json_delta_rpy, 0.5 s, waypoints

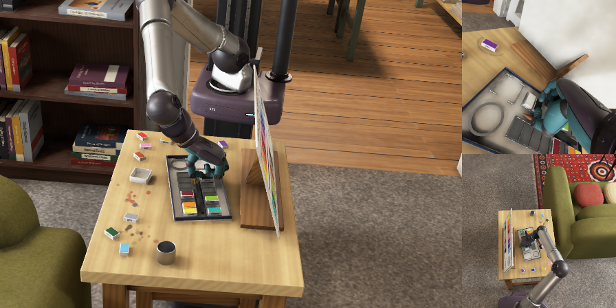R 527 16 10, 0 0 -100, -30 95 0, 6, tips 18 31 105, 18 60 106, 6 43 73, -10 41 65, -21 39 60. Base. Camera 1713 167 818, -85 -7 -52, -13 99 9

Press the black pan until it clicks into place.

{"arm": {"position": {"x": -0.6, "y": -0.4, "z": -11.8}, "rotation": {"roll": -0.2, "pitch": 0.1, "yaw": 0.1}, "grip": 0.00, "thumb": {"thumb_x": 0.9, "thumb_y": 5.5, "thumb_z": -1.2}, "index": {"index_x": 0.7, "index_y": -6.1, "index_z": -1.1}, "middle": {"middle_x": 0.1, "middle_y": 0.0, "middle_z": -6.7}, "ring": {"ring_x": 0.0, "ring_y": 0.0, "ring_z": -5.3}, "little": {"little_x": 0.4, "little_y": 0.5, "little_z": -5.5}}, "base": {"forward": 0.1, "left": -0.3, "turn_left": 0.0}}
